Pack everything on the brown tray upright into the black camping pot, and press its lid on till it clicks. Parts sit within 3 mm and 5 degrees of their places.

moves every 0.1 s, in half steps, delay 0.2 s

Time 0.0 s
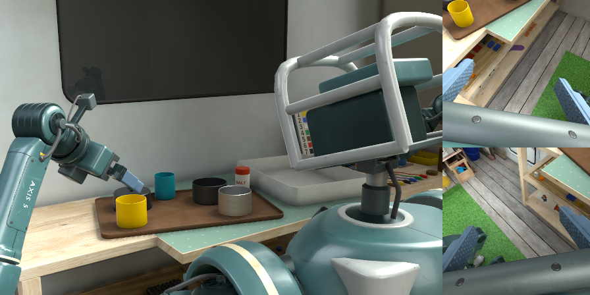C512 R573562502418557504500492600110e668577468 L447558465533558574584518449110e421588382

hold
R500496500 L500496500
R500488500e500488500 L500488500e500488500
R500476500e501474498 L500476500e500476500
R500464500e501462498 L500464500e500464498
R500454500e497460505 L500454500e501456504
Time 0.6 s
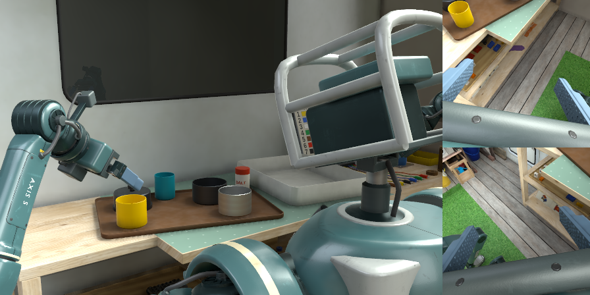C512 R573560502418557504500492600110e668576468 L447556465533558574584518449110e421587383

R500448500e496456509 L500448500e499452506
R500452500e497460507 L500452500e500454502
R500458500e500460500 L500458500e500458500
R500458500e500458500 L500460500e500460500
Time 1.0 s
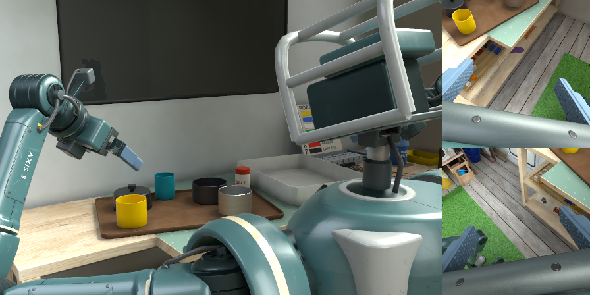C512 R573549502418557504500492600110e667565469 L447545465533558574584518449110e421576383

R500462500e501460498 L500462500e500462500
R500460500e500460500 L500460500e500460500
R500458500e500458500 L500458500e500458500
R500460500e501458498 L500458500e500458498
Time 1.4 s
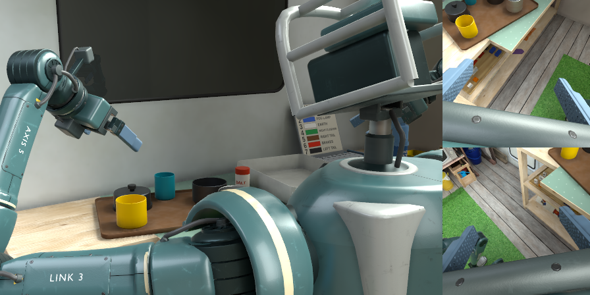C512 R573540502418557504500492600110e667557469 L447536465533558574584518449110e421567383

R500462500e500460498 L500460500e501458498
R500458500e500456500 L500458500e500458500
R500454500e500454500 L500456500e500456500
R500454500e500454500 L500454500e500454500
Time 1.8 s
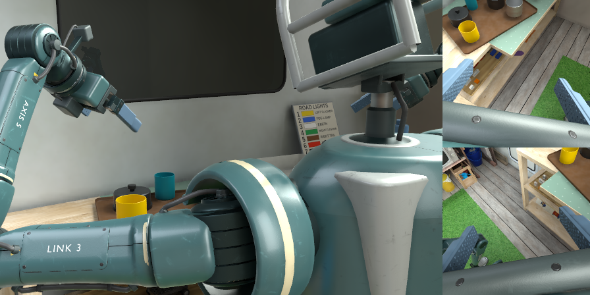C512 R573532502418557504500492600110e667550469 L447529465533558574584518449110e421560383

R500456500e500456498 L500456500e500456498
R500462500e500462500 L500462500e500462500
R500468500e500466498 L498468500e501466498
R498472500e504460489 L500472500e502466491
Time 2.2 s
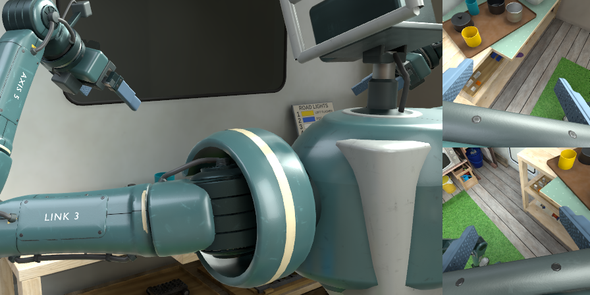C512 R573522502418557504500492600110e667539469 L447518465532558574584518449110e421549383

R500482500e506470488 L500482500e500478492
hold
hold
hold
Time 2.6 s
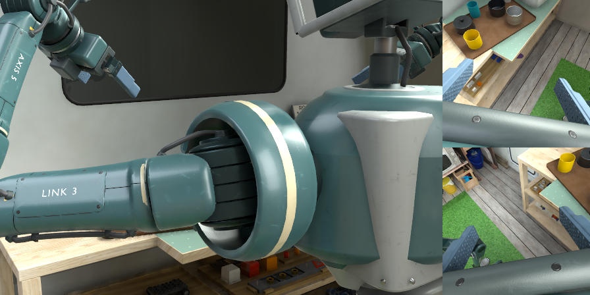C512 R573518502418557504500492600110e668533468 L447515465532558574584518449110e421544382

hold
hold
hold
B502498500
B505494500
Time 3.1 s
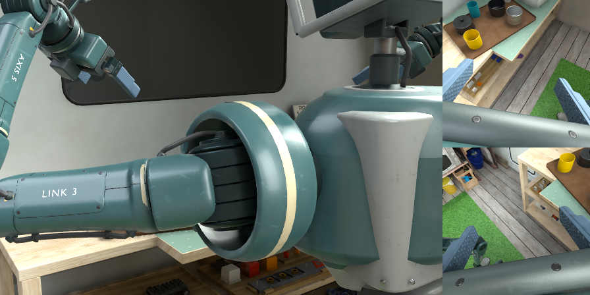C512 R573518502418557504500492600110e668533468 L447515465533558574584518449110e421544382

B509491500
B512488500
B515484500
B518481500
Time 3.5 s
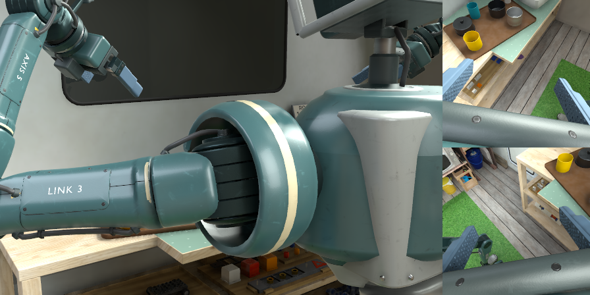C512 R574518507418557504500492600110e669533472 L448514470533558575584518449110e423544387

B521478500
B523476500
R498500500 B526473500
B528471500
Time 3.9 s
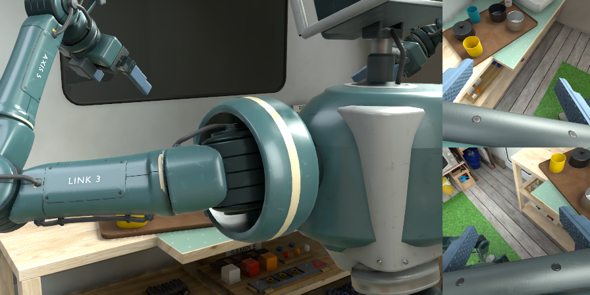C512 R577518517418557504500492600110e671533481 L451514480533558575584518449110e425544395

B530468500
B532466500
B534465500
B535464500
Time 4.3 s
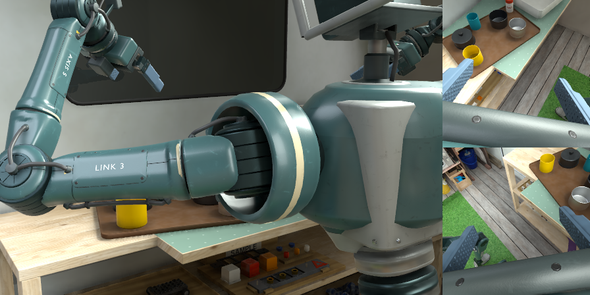C512 R582518536418557504500492600110e676533502 L456514499533558575584518449110e430544416

B537462501
B538460501
B538460500
B538460500
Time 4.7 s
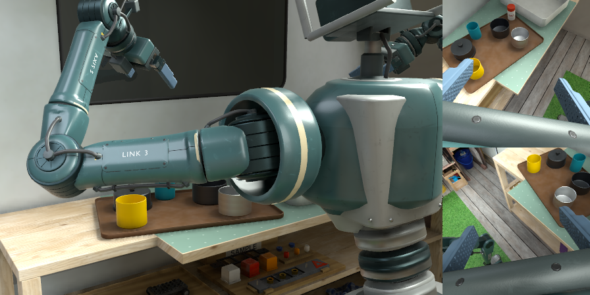C512 R587518558418557504499492600110e681533524 L461514521532558575584518449110e435544438

B538460500
B539459500
B538460500
B538461500
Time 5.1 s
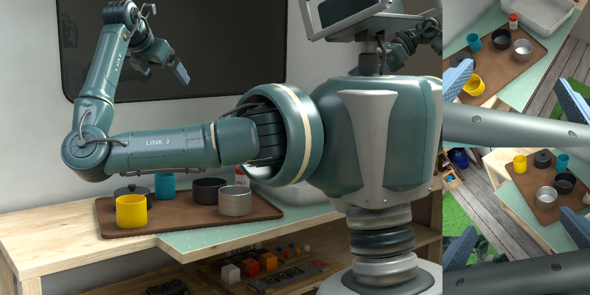C512 R592518581418557504500492600110e687533547 L467514544532558575584518449110e441544461

B537462500
B535463500
B534464500
B532466500
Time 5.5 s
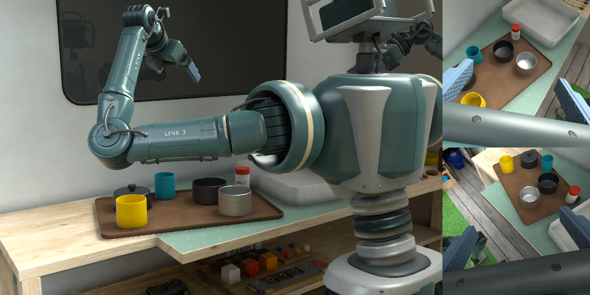C512 R598518603418557504500492600110e692533569 L472515566532558574584518449110e446544483

B530469500
B528471500
B526473500
B523475500
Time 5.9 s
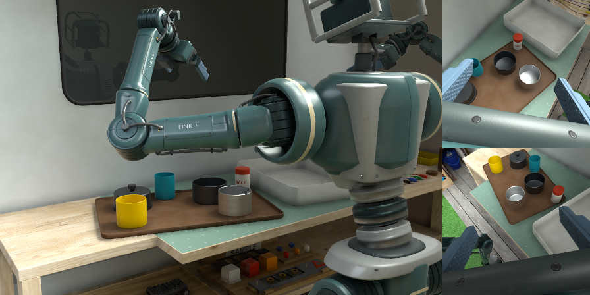C512 R602518621418557504499492600110e697533587 L477515584532558575584518449110e451544501

B521478500
B518481500
B515485500
B512488500
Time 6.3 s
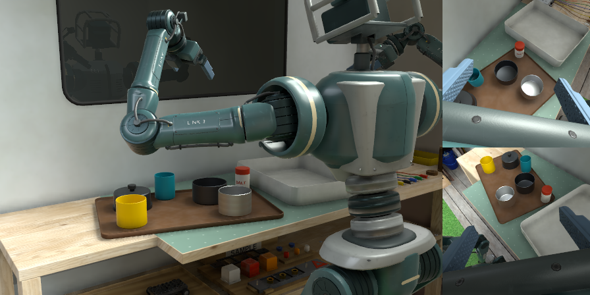C512 R606518634418557504499492600110e700533600 L480514597532558574584518449110e454544514

B509491500
B505494501
hold
hold
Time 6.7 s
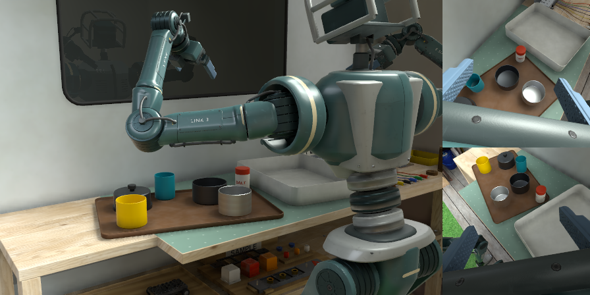C512 R607518639418557504499492600110e701533605 L481515602532558574584518449110e455544519

hold
hold
hold
hold
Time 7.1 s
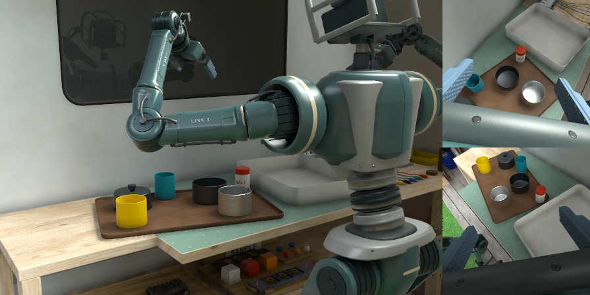C512 R607518639418557504499492600110e701533605 L481514602532558575584518449110e455544519

L503508505496496499500
L509520514491490496500
L516536525485484495500
L522550534478476493500
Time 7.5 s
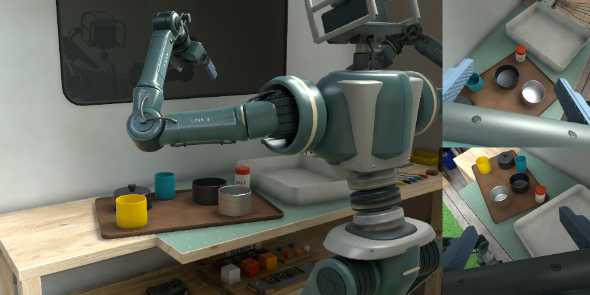C512 R607518639418557504499492600110e701533605 L482516603531560574586515452110e456544520

L529560538474470494500
L534568539474464494500e504490536
L536572539476460495500e503492532
L537572535481456496500e507490537
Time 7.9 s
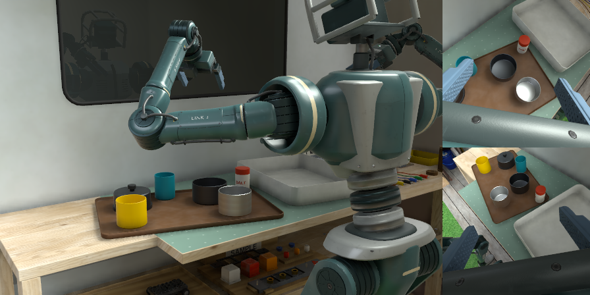C512 R607518639418557504499492600110e701533606 L487527610521570568594505466110e456544525

L540570532483456498500e507490541
L539562526489458498500e509486539
L533556519494462499500e508490533
L530546514498468500500e506490527
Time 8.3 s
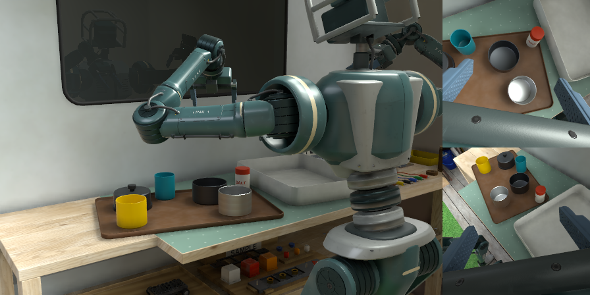C512 R607518639418557504499492600110e701533605 L495542618503579562600500496110e457542533

L525538511500474502500e505490523
L518526508502480501500e504494518
L511516504502488500500e502500510
Le500498502
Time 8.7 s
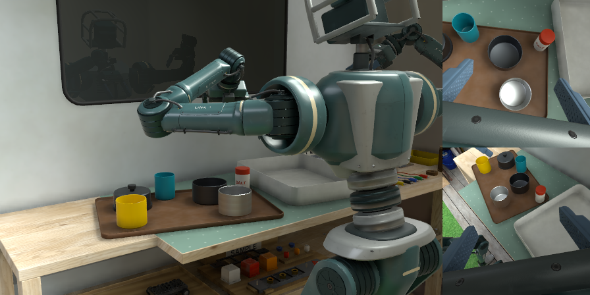C512 R607518639418557504499492600110e701534606 L501552621488579560598500519110e459539540

L502502500
L500500500500500500500
hold
L500500500500500500460
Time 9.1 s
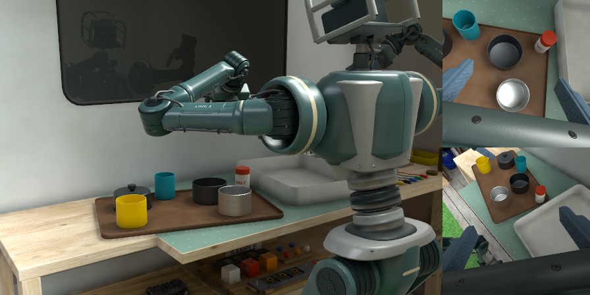C512 R607518639418557504499492600110e701533606 L502552621487579560598500522110e459539540

L502506500500500500460
L503518497498500499462
L507538496493502497500
L511558495489504498500
L515578493485504497500
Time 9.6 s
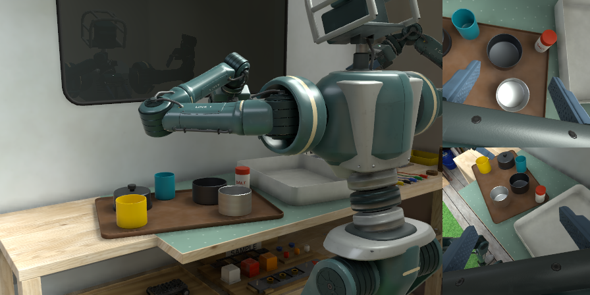C512 R607518639418557504499492600110e701533606 L502554621487579559598500522088e459540540

L518594490483504498500
L520602489483504496500
L522604489483504496500
L518594490483504498500
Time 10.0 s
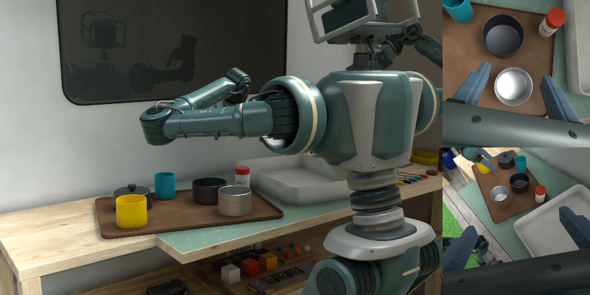C512 R607518639418557504499492600110e701533606 L506572619490586550598500519068e460549541

L514580491485504497500
L511560493489504498500
L509540496493502497500
L504518499496500499500
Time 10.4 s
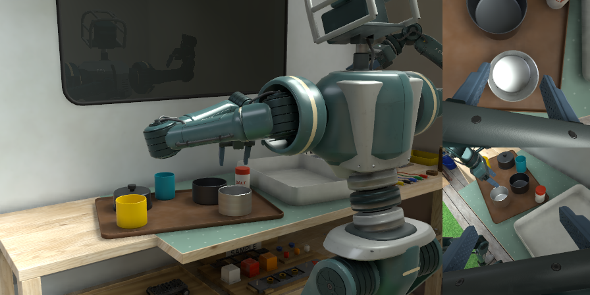C512 R607518639418557504499492600110e701533606 L509589617493591541599500516068e462555541

L502506500
hold
hold
L498510500
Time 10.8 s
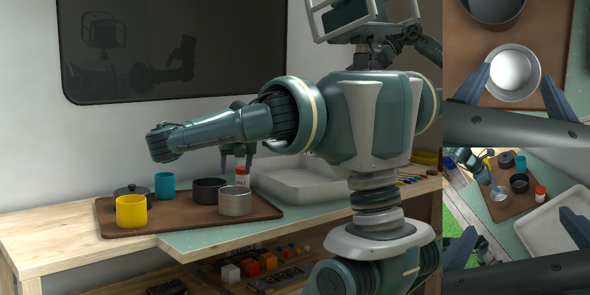C512 R607518639418557504499492600110e701533606 L510595617494592538599500515068e463557542

L498526500
L498546499
L500558498
L500556498
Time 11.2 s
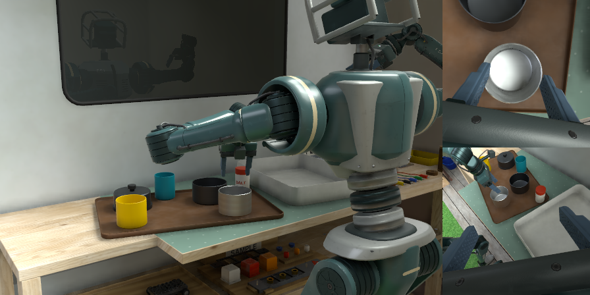C512 R607518639418557504499492600110e701533606 L510598617494592538599500515068e463559541

L500546498e503512493
L500534498
L500522500500500500517
L502512500
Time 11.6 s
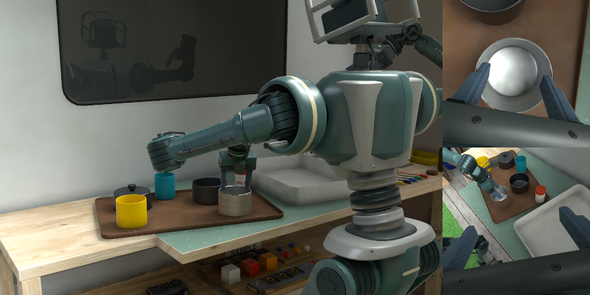C512 R607518639418557504499492600110e701533606 L510609617494592538599500515068e464563539

L500504502
L500502502
hold
hold
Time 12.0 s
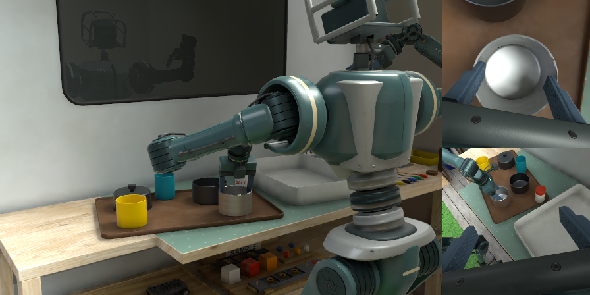C512 R607518639418557504499492600110e701533606 L510611617494592538599500515079e464564539

L500500500
L500490500
L500474500
L499444502500498500500
L495420505500496500500
L486408520500494500500
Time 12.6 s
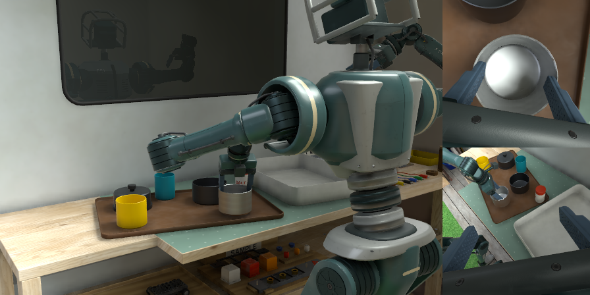C512 R607518639418557504499492600110e701533606 L510609617494592538599500515079e464563539

L474412539500492500500
L459434561500492500500
L448460578500494500500
L445482582500494500500
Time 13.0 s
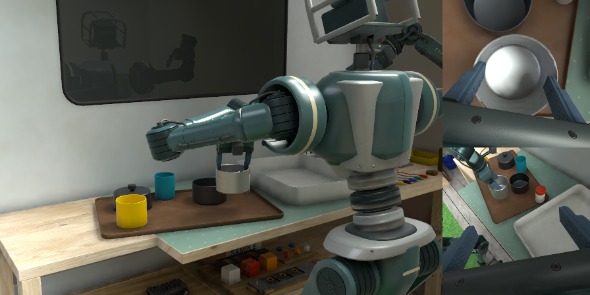C512 R607518639418557504499492600110e701533606 L506590622493592538598500520079e463553546

L450494575
L463498554502496501500
L477500534
L490502517
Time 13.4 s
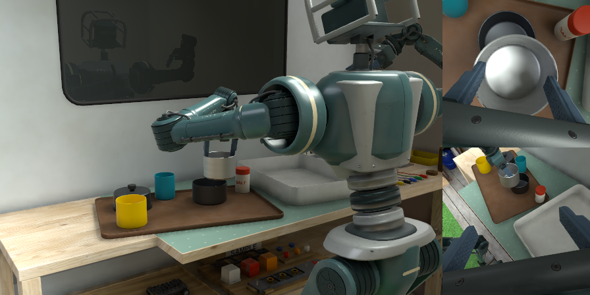C512 R607518639418557504499492600110e701533606 L495586638492593537597499524079e466551553

hold
L498500500
hold
hold
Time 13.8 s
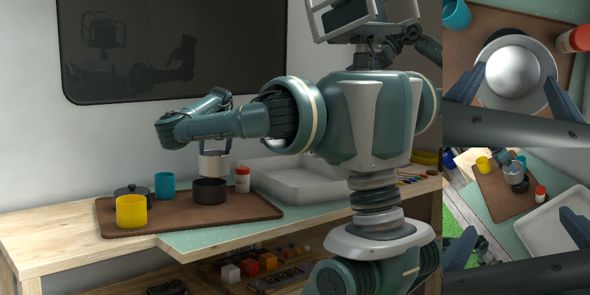C512 R607518639418557504499492600110e701533606 L493586642491592538597500525079e467551554

hold
L491504514501500504500
L482510527503500505500
L481520531503500505500
L485530526
L493540514
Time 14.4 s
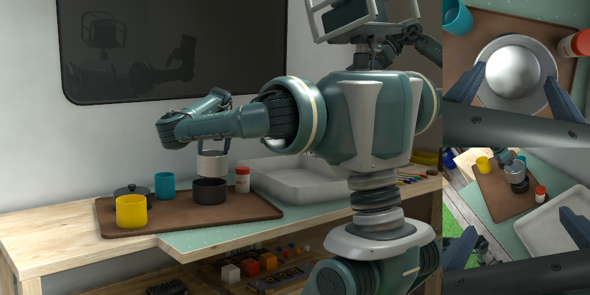C512 R607518639418557504499492600110e701533606 L490587645488591539597502525079e468551556

L497548505
L500556500
L500562500
L500558500
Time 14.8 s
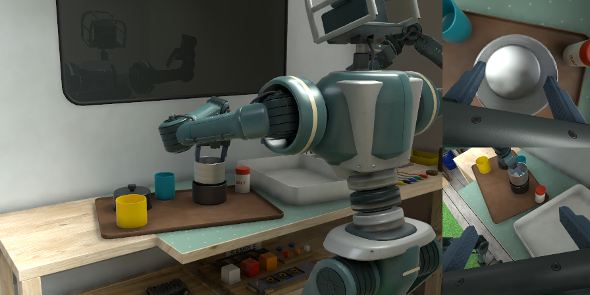C512 R607518639418557504499492600110e701533606 L489596648488591539597503525079e469556556

L502548501
L500536500
L500526500
L500516500
